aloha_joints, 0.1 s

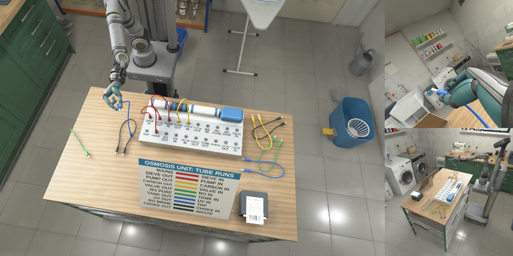R joints 76 16 91 107 53 -19 17, 613 71 377, 75 63 -20, 64 -77 1, 3, tips 14 28 104, 13 48 106, 6 38 53. Torso joints 566. Base. Camera 1071 419 1191, -45 -4 -89, -14 99 2
[1.334, 0.286, 1.594, 1.873, 0.920, -0.324, 0.290, 0.03, 0.014, 0.028, 0.104, 0.013, 0.048, 0.106, 0.006, 0.038, 0.053, 0.566, 0.000, 0.000, 0.000]

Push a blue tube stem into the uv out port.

[1.334, 0.287, 1.594, 1.872, 0.921, -0.321, 0.285, 0.00, 0.014, 0.038, 0.101, 0.015, 0.037, 0.102, 0.006, 0.038, 0.053, 0.566, 0.000, 0.000, 0.000]
